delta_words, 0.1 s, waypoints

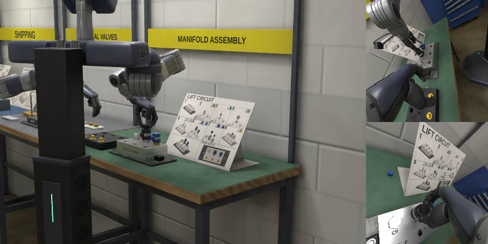R -163 426 2245, 0 100 0, 100 0 -8, 25, tips 18 27 124, 24 67 125, 7 68 125, -10 42 57, -22 41 51. L -434 391 2328, 0 100 0, -94 0 35, 50, tips 15 -14 125, 24 -79 125, 7 -79 125, -10 -40 66, -22 -39 60. Base. Camera 571, 0 18 98, 100 0 0

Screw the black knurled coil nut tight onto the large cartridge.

R near 2 ccw 23 open 8t499495500i500505500m500506500r500500500l500501499 L right 0 ccw 1 open 1t500500500r500500500l500500500 B500500500
